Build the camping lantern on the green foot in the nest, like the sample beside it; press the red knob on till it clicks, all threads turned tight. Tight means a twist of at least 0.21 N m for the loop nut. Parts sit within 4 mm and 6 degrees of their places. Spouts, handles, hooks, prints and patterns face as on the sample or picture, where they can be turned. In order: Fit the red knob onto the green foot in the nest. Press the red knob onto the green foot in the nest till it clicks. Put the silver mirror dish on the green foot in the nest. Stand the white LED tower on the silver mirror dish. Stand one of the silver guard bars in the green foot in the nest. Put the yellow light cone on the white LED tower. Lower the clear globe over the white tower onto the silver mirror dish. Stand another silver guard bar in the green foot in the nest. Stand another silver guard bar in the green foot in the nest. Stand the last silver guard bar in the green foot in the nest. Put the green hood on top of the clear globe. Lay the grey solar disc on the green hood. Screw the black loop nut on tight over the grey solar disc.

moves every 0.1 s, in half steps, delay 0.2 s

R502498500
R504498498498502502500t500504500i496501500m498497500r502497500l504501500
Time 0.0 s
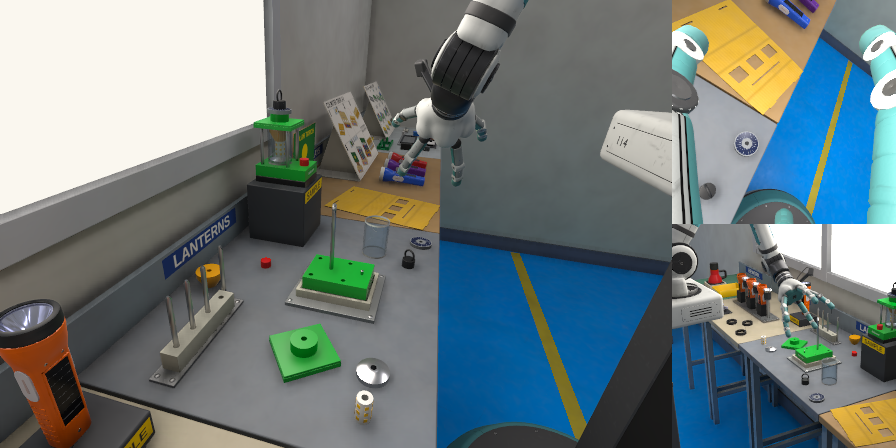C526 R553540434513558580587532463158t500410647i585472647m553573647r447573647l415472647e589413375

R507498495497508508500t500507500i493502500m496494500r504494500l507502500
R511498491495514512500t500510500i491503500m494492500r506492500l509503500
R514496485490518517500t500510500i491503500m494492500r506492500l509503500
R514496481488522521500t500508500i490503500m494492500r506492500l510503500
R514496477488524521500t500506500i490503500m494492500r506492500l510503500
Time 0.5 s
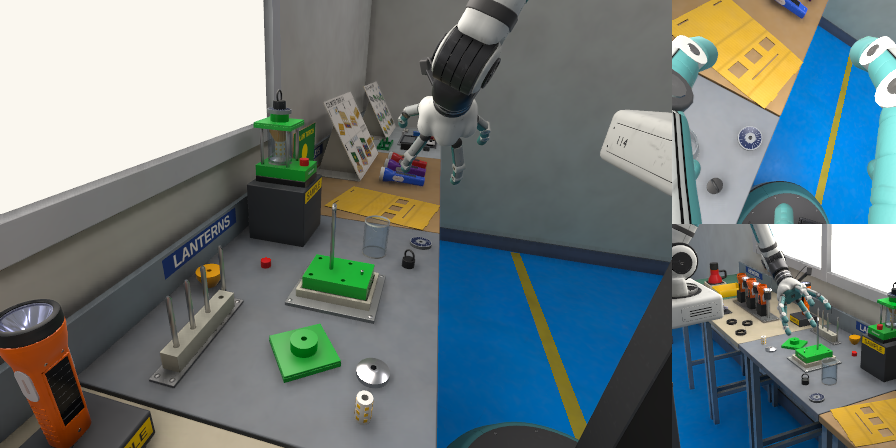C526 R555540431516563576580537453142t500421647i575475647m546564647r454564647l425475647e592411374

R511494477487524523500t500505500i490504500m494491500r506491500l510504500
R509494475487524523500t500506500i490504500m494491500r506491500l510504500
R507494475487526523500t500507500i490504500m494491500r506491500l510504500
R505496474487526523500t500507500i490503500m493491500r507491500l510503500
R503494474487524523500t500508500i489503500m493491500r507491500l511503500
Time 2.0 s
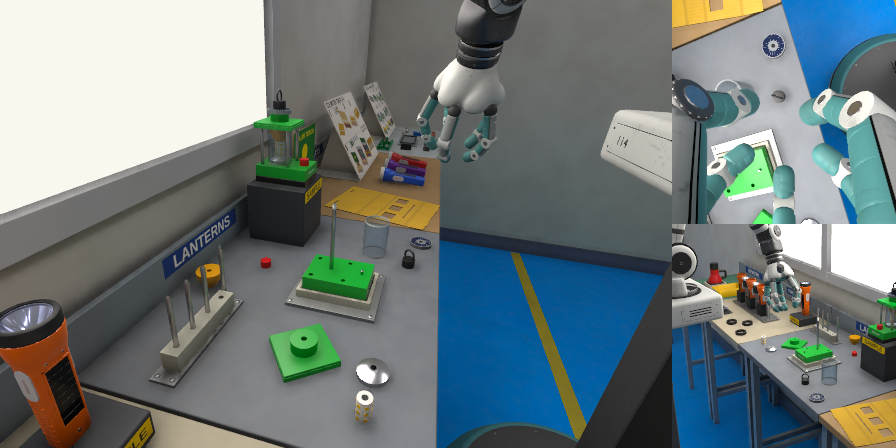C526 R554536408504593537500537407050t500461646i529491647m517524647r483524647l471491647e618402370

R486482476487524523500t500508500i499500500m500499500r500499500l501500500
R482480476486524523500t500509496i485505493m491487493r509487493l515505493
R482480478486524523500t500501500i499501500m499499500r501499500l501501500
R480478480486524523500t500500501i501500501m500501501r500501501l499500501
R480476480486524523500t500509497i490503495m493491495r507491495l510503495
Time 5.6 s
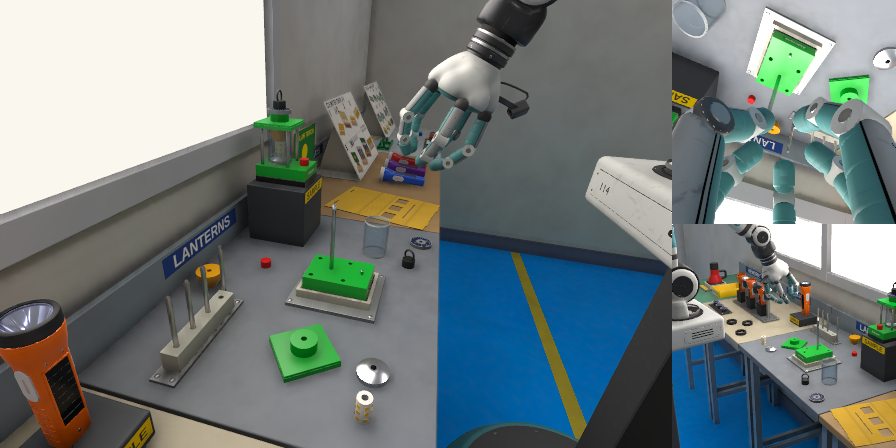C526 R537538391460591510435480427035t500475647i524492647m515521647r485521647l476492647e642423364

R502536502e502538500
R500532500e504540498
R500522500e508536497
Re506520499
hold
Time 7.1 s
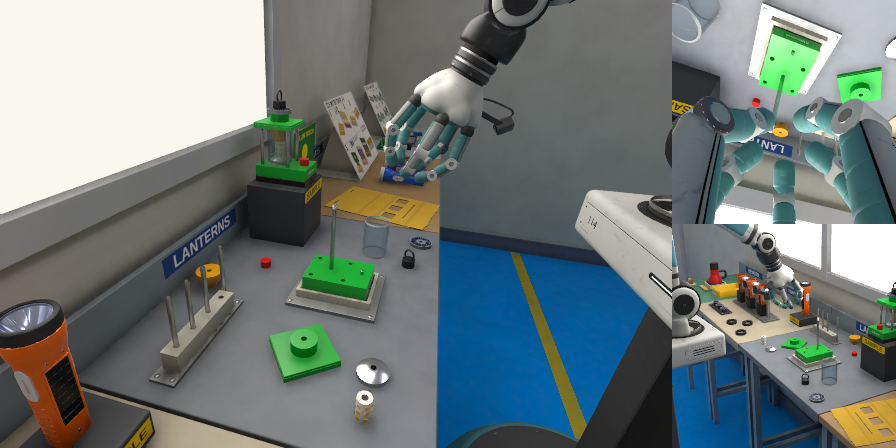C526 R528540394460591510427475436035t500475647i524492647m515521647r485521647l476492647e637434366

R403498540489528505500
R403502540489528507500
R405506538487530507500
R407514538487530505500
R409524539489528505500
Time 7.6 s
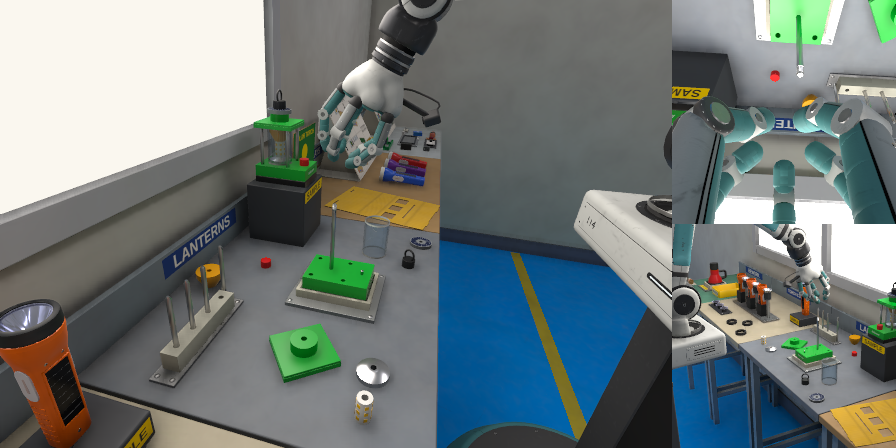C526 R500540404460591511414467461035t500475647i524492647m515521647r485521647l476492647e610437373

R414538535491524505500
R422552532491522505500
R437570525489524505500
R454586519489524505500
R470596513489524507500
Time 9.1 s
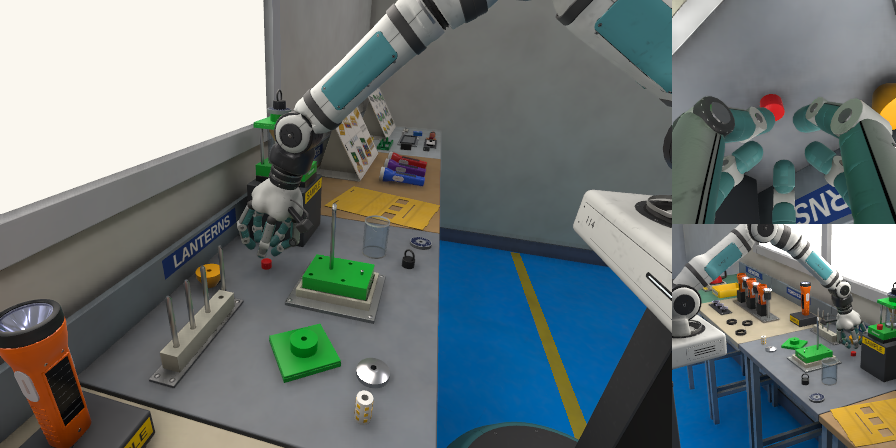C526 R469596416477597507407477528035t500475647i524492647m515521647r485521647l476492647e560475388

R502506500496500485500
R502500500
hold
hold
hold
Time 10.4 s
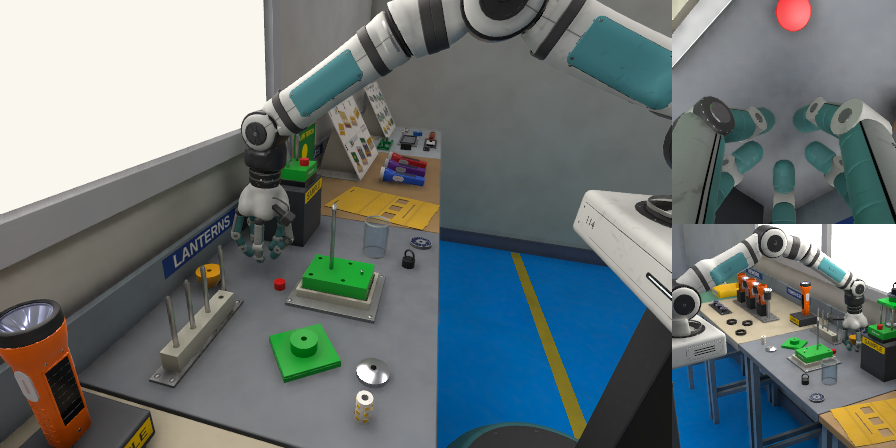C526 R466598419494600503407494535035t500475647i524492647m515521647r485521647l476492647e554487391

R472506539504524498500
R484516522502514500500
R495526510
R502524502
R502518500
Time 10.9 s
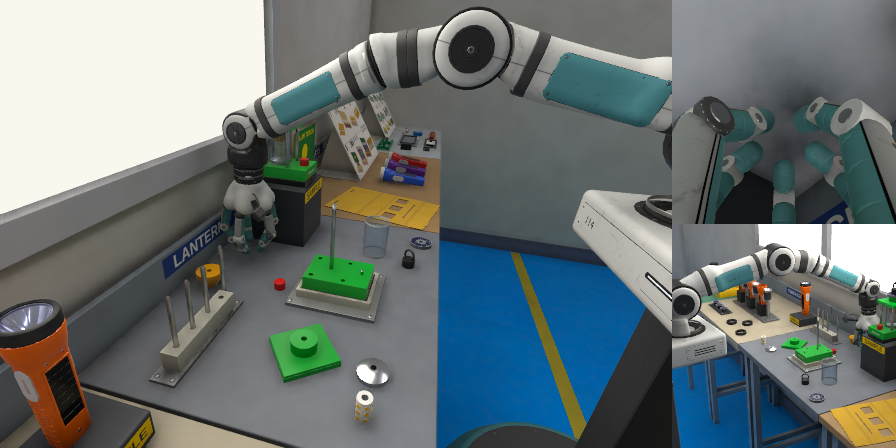C526 R459602428498600505415495552035t500475647i524492647m515521647r485521647l476492647e550501395

R502508500
hold
Rt500499500
Ri501501500
Rt500497500i502500500m501501500r499501500l498500500
R504490498502502500500t500493501i506499500m503504500r497504500l495499500
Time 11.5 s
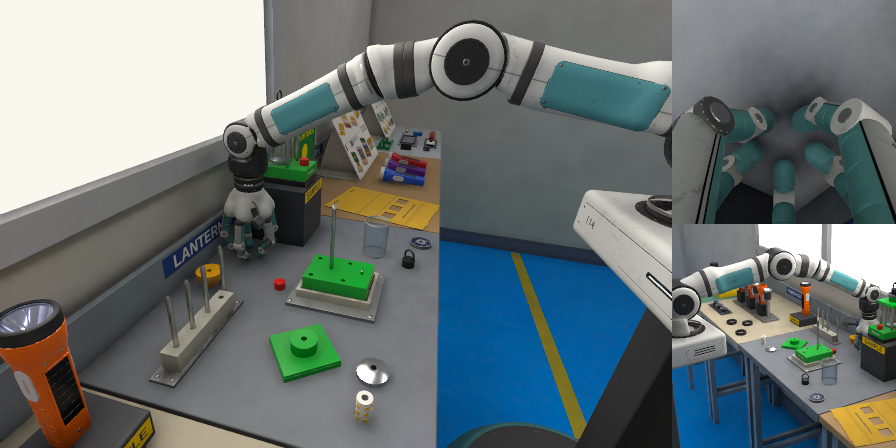C526 R458604428497600505415495552035t500475646i524492646m515521647r485521647l476492647e550503395

R504474498502506502500t500488501i511498500m505507500r495507500l492498500
R501456490501516508500t500489500i511497500m506509500r494509500l490497500
R502448484501526512500t500494500
R500454478500530514500i503498500
R501464476500530516500i501499500
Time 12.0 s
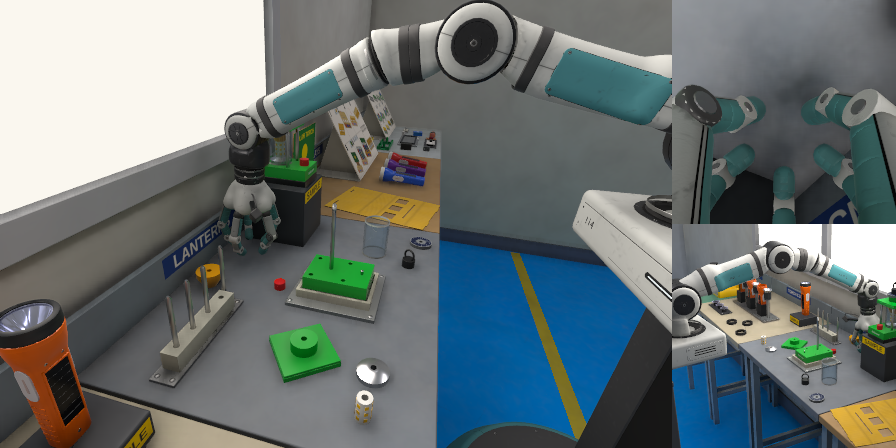C526 R458597426493600507422490562057t500462647i535489646m521529647r479529647l466489647e552493393

R499466470498530518500
R500460466496530520500
R500458464496530520500
R500460466494530517500
R499462468494530517500
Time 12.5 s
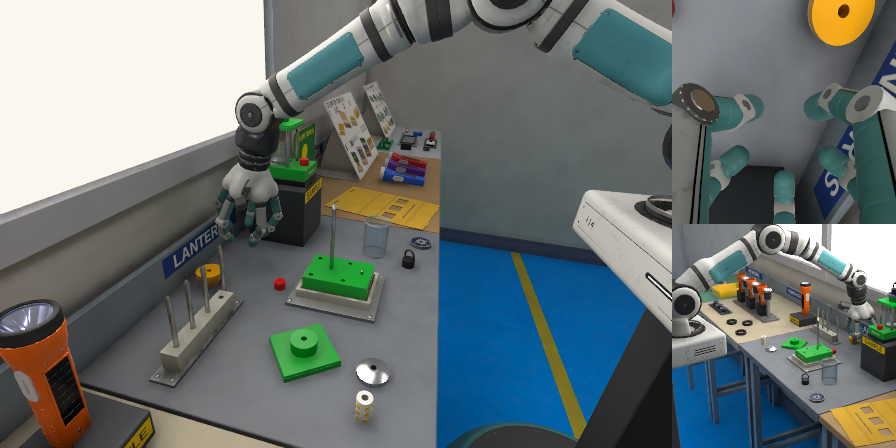C526 R457587418478597509446480582059t500462647i536488646m522531647r478531647l464489647e558477388

R501462468492530517500
R501462468490530517500
R501462470490530517500
R503464470488530515500
R505464470487530513500
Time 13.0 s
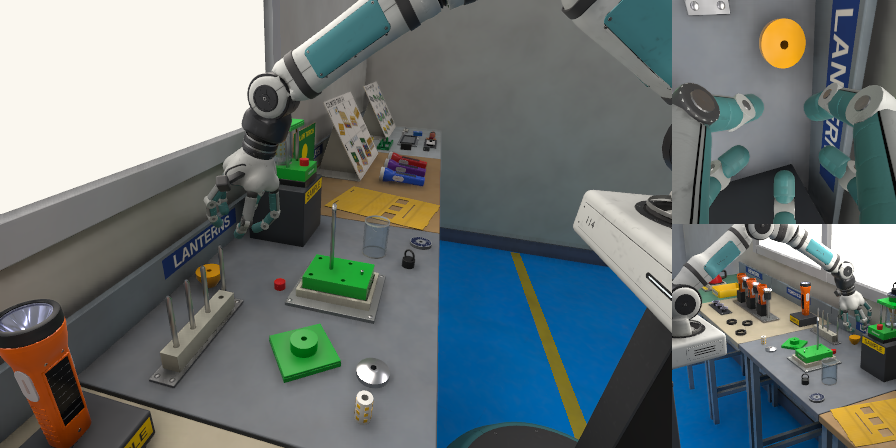C526 R457576409465593510476481595059t500462647i536488646m522531647r478531647l464489647e565466383

R505466472485530510500
R505466476485532508500
R507464477485532504500
R511460473485530504500
R521456470483530504500
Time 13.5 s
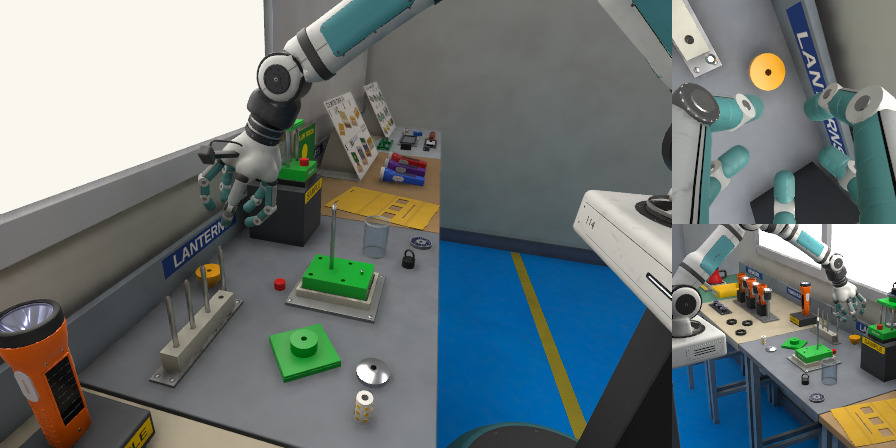C526 R458567401460591509507494600059t500462647i536488646m522531647r478531647l464489647e570459379

R529452473484532502500
R536464486484532502500
R541480496486532502500
R538500502486532502500
R532514501486532502500
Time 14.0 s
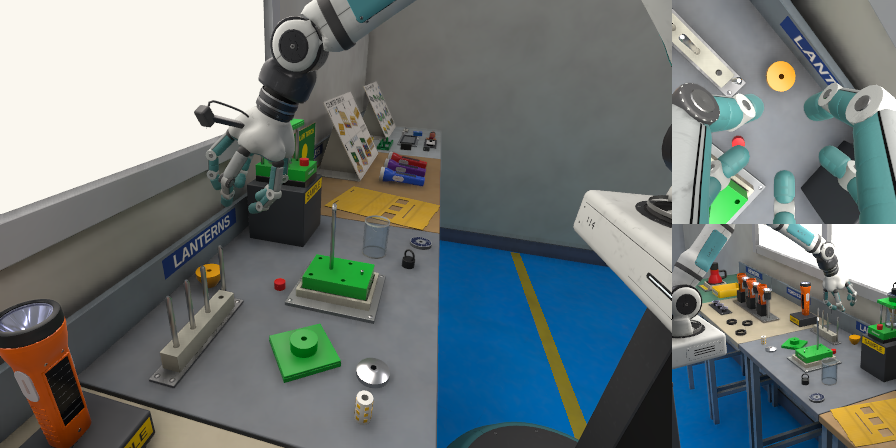C526 R466558396460591508537509593059t500462647i536488646m522531647r478531647l464489647e579451376

R524524503486534502500
R516528502486534502500
R514530501486532502500
R512530503485532504500
R510532503486532502500
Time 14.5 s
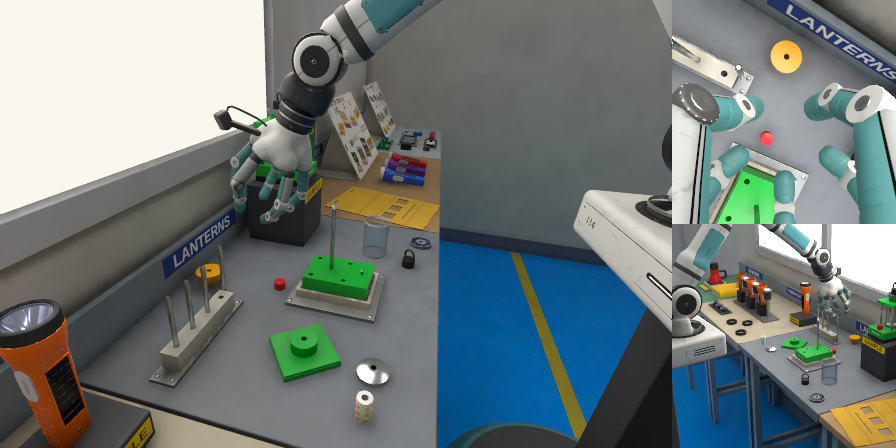C526 R471564396460591508563522574059t500462647i536488646m522531647r478531647l464489647e580450376

R508534501486532502500
R506536501488532503500
R506538501487532505500
R506542501485532504500
R506544503486532502500
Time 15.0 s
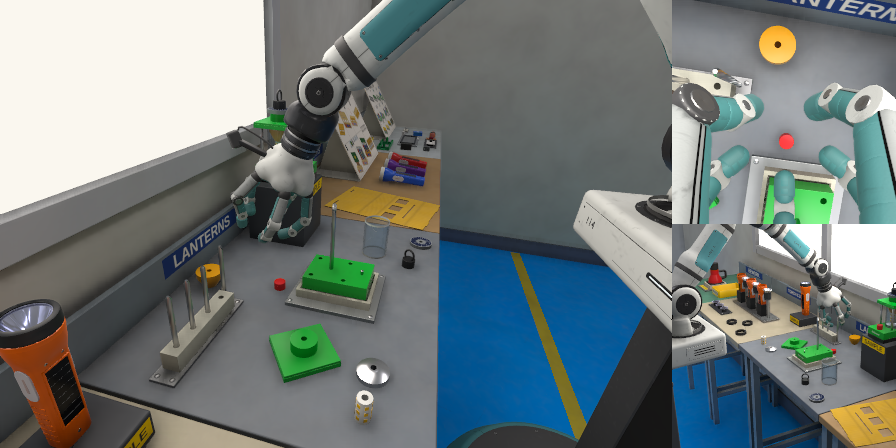C526 R473575396460591508582532547059t500462647i536488646m522531647r478531647l464489647e577453377

R504546502486532502500
R504544502485532504500
R504540502485532504500
R502536500486532500500
R500532500489522489500
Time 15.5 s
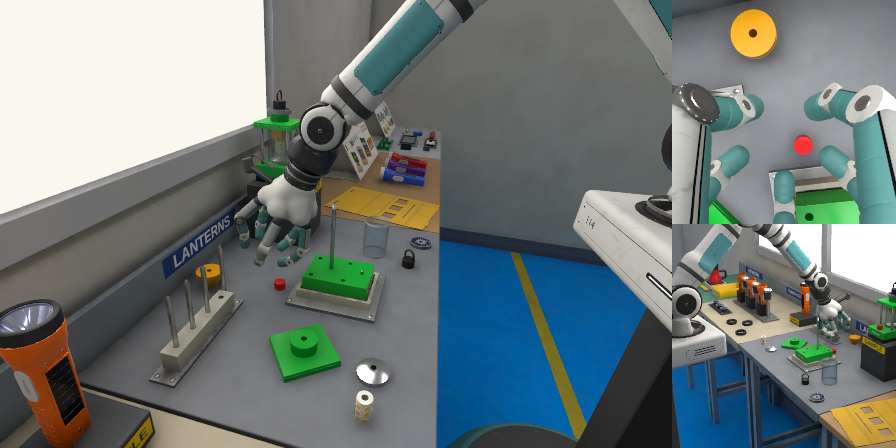C526 R474587396460591508591539515059t500462647i536488646m522531647r478531647l464489647e571459378

R500530502492510479500
R498526502493504471500
R498522502493502467500
R500518502493500467500
R500514502493500469500
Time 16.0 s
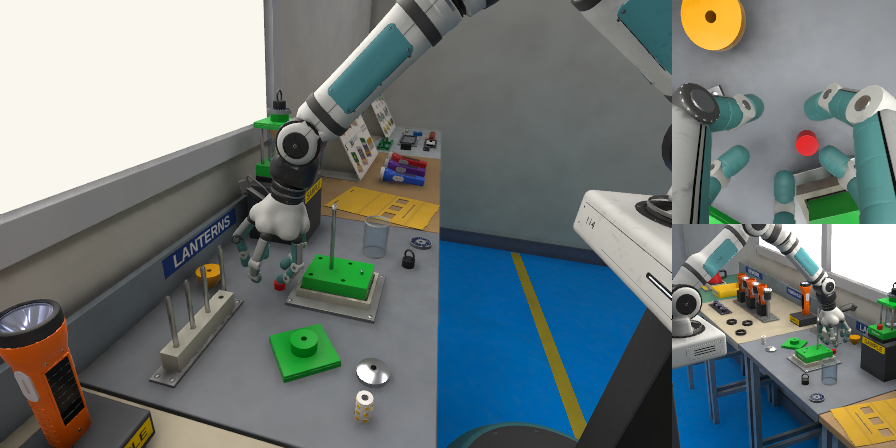C526 R473596396481598504598519501059t500462647i536488646m522531647r478531647l464489647e562468380

R500510502494500477500
R502506500496500485500
R502500500499500492500
hold
hold
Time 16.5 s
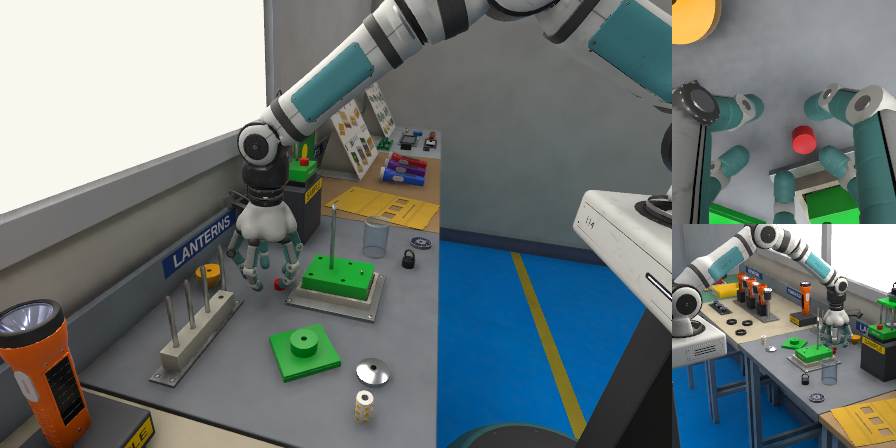C526 R474599396500600501600500501059t500462647i536488646m522531647r478531647l464489647e556478381

hold
R501502506498500502500
R499506512
R499512510
R500514504
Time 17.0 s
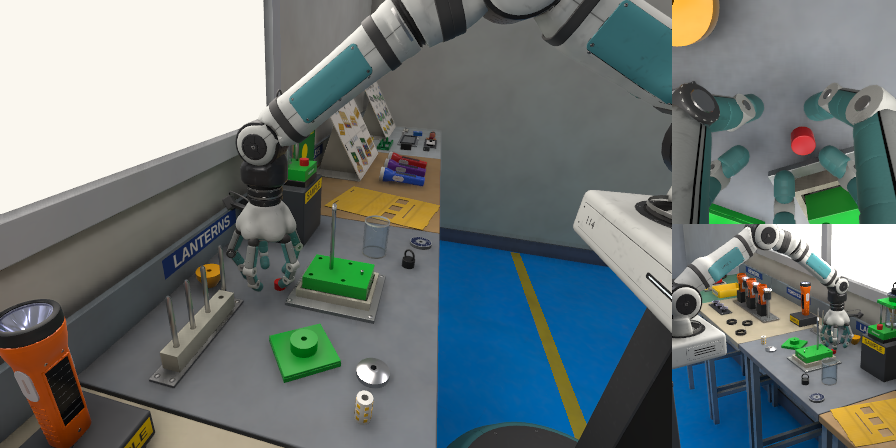C526 R473600397500600500600500501059t500462647i536488646m522531647r478531647l464489647e556478382

R502514502
R502512500
R502506500
hold
hold
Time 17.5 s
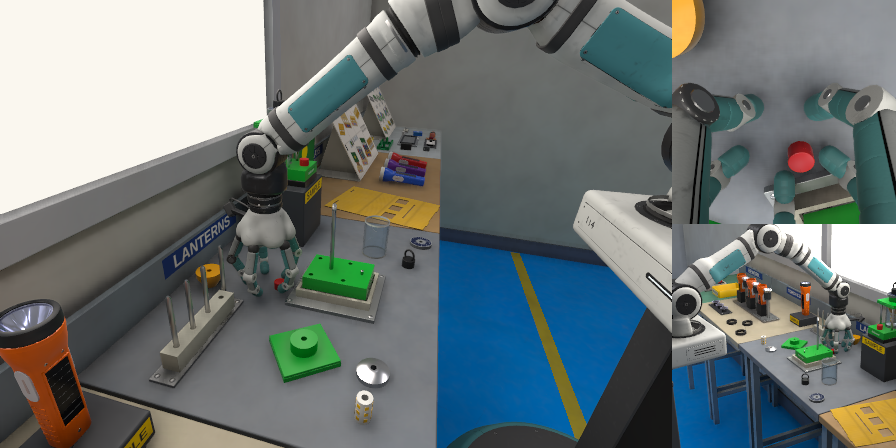C526 R473603398500600500600500501059t500462647i536488646m522531647r478531647l464489647e555481382

Rm499497501r501497501
hold
Rr502498501
Rm498498501r502498501
Rm498498501r502498501
Rr502498501
Rm498498501r502498501
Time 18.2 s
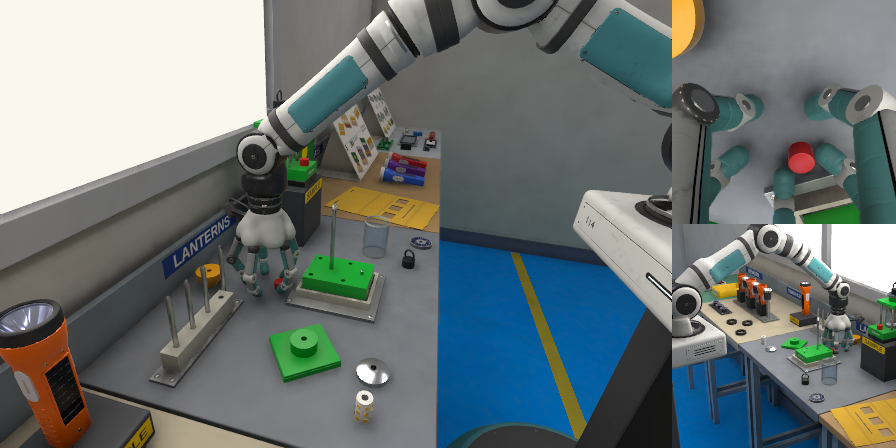C526 R473603398500600500600500501055t500462647i536488646m520527648r480528648l464489647e555481382

Rm498498501r502498501
Rm498498501r501497501
Rm498498501r501497501
Rm498498500r502498500
Rm498497500r502498500
Rm496494498r505495498
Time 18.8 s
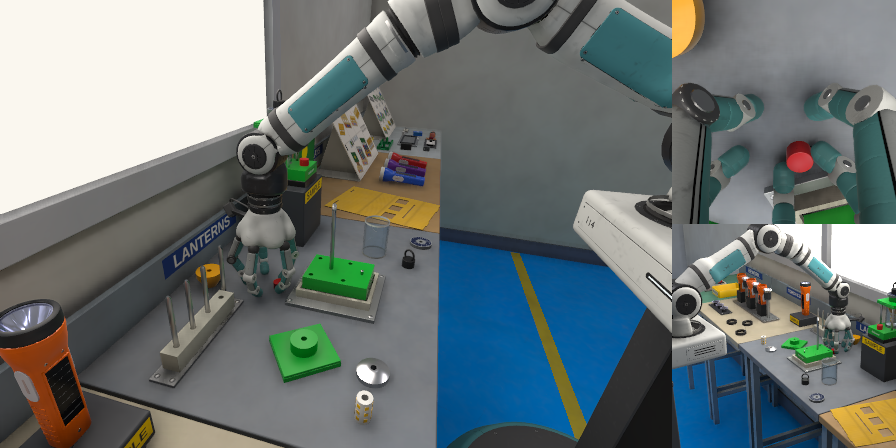C526 R473603398500600500600500501050t500462647i536488646m518525650r482524650l464489647e555481382

Rm498498500r502498500
Rm498501501r502500501
Rr501502501
Rr502501500
Rm498500500
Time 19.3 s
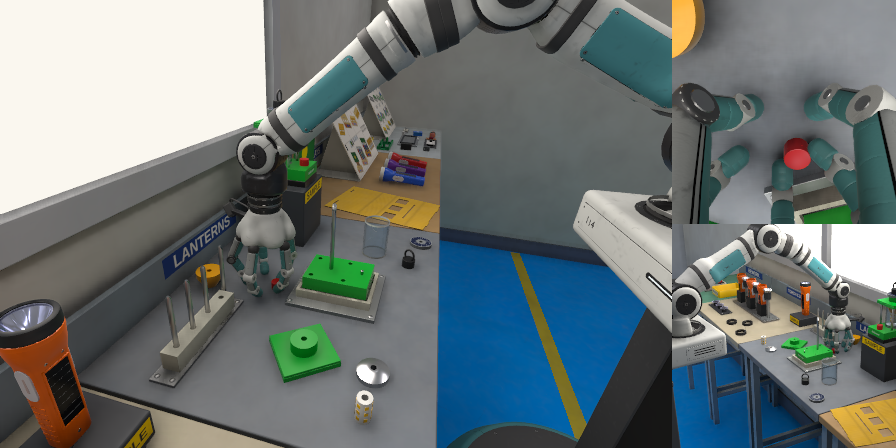C526 R473603398500600500600500501047t500462647i536488646m517522651r483522651l464489647e555481382

hold
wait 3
R502484500500496500500
R504466500500492500500
R508448497500482502500
R515438492500472500500
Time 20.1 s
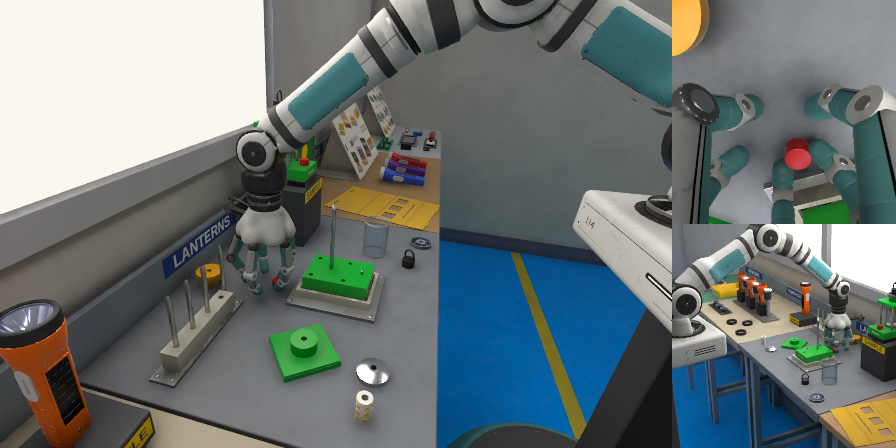C526 R473600398500600500600500504047t500462647i536488646m517523651r483522651l464489647e556479382

R520440486500466500500
R524452484498464500500
R528462483498464500500
R530466481500464500500
R535466478500464500500
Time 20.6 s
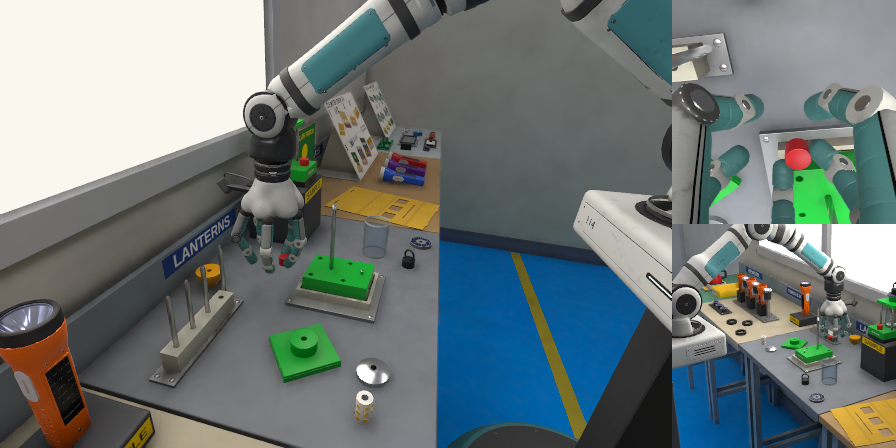C526 R479586394499600499594501535047t500462647i536488646m517523651r483522651l464489647e563467379

R539464474500464500500
R539464474500464498500
R539464476500464498500
R537466478500464500500
R536466480500464500500
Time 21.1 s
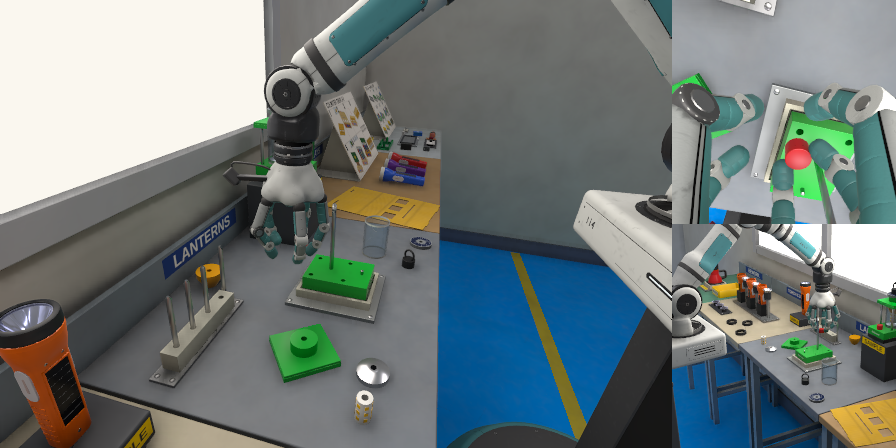C526 R489577387500600500576500565047t500462647i536488646m517523651r483522651l464489647e573457375

R536468482498464500500
R536468484498464500500
R536468486500464500500
R536468488500464498500
R537468490500466498500
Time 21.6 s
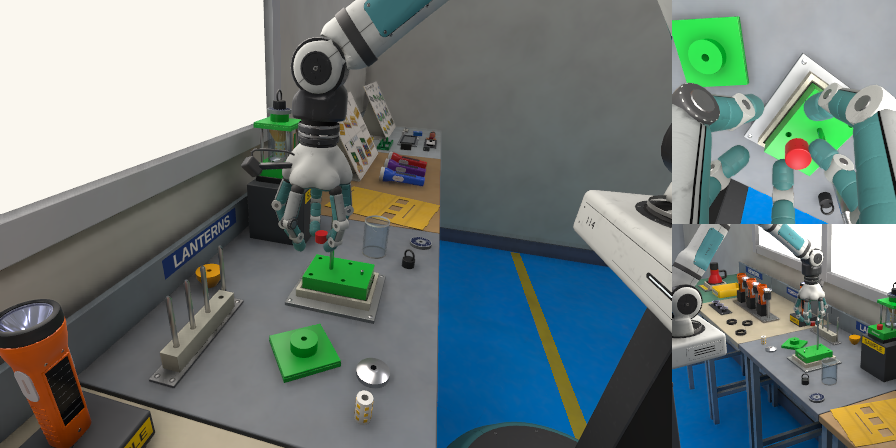C526 R498568382499600499549501587047t500462647i536488646m517523651r483522651l464489647e583448373

R543464493500466500500
R554456506500464500500
R560456519500464500500
R553482532498464500500
R540518539498468498500
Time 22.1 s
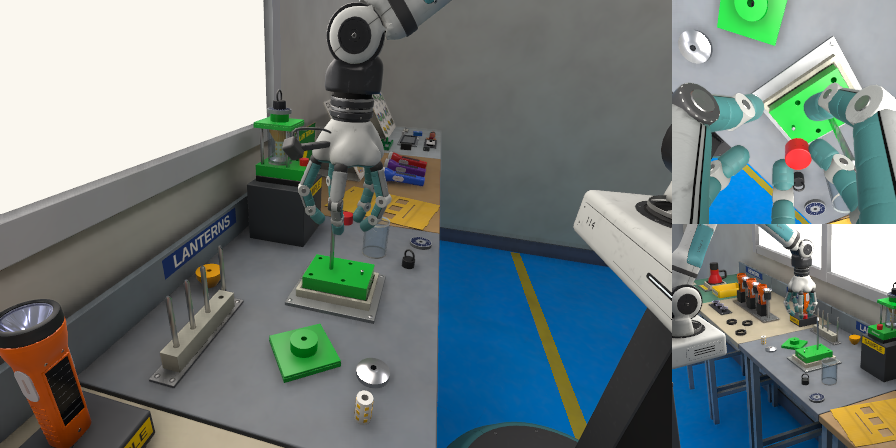C526 R511558382499600500516500599047t500462647i536488646m517523651r483522651l464489647e597441371

R527558533500482498500
R518588522
R513596513500502500500
R509590507
R504566504
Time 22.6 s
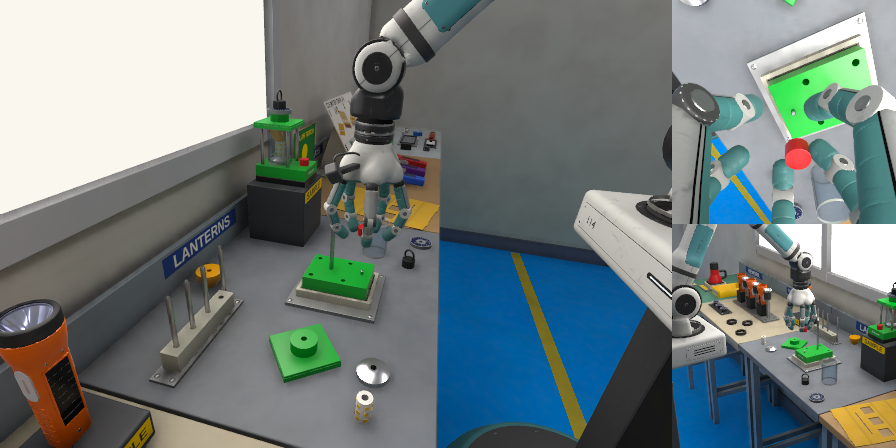C526 R518575389500600499502501600047t500462647i536488646m517523651r483522651l464489647e592444375

R504542502
R504520500
hold
hold
hold
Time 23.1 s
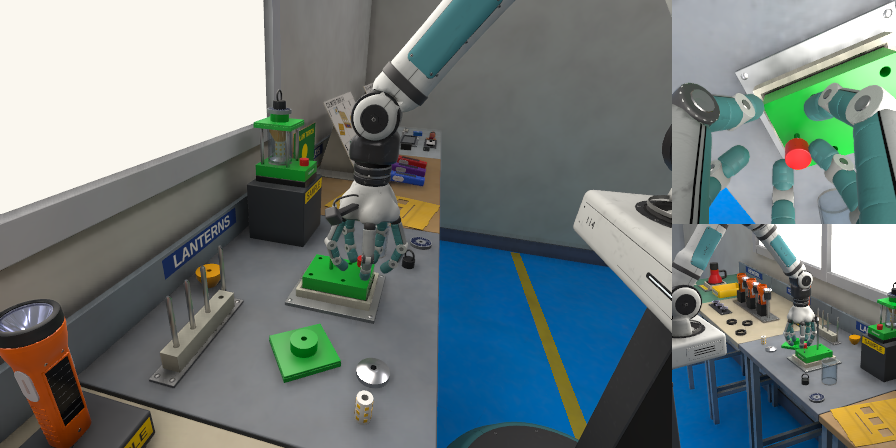C526 R518586390500600499502501600047t500462647i536488646m517523651r483522651l464489647e585447377

R500506502502502500500
R500514504
R502514504
R502512502
R504512500
R502510500
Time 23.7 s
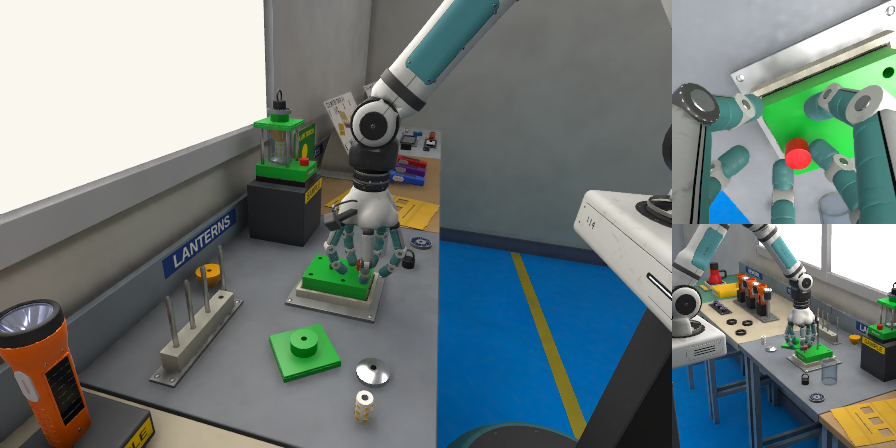C526 R518588390500600500503500600047t500462647i536488646m517523651r483522651l464489647e583449377

R502506502
hold
hold
hold
Rm502502500r498502500
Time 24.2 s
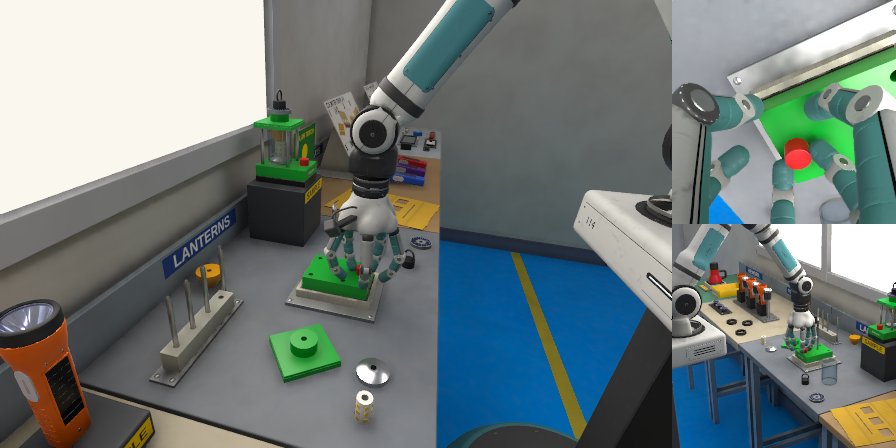C526 R518591390500600500503500600047t500462647i536488646m517523651r483522651l464489647e582450377

hold
Rm502503500r499503500
Rr499503500
Rm501503500
Rm501503500r499503500
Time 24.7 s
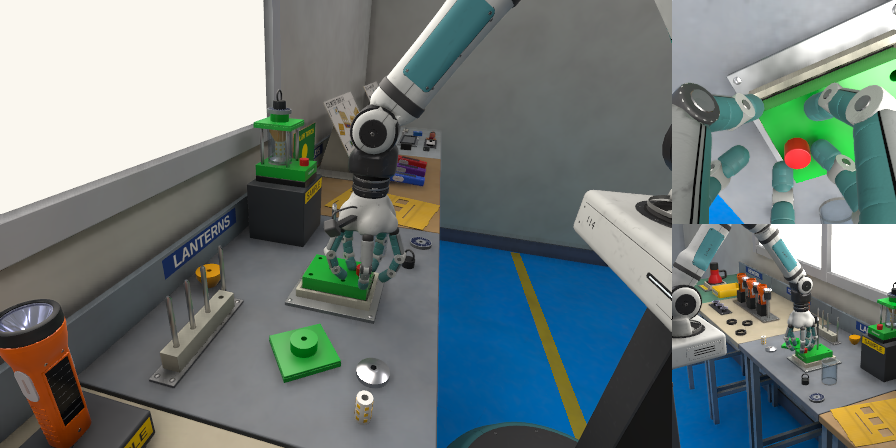C526 R518591390500600500503500600051t500462647i536488646m519525651r481525651l464489647e582450377

Rm501503500r498503500
Rm502502500
Rm502502499r498502499
Rm502502499r498502499
Rm502502499r498502499
Rm502502499r498502499
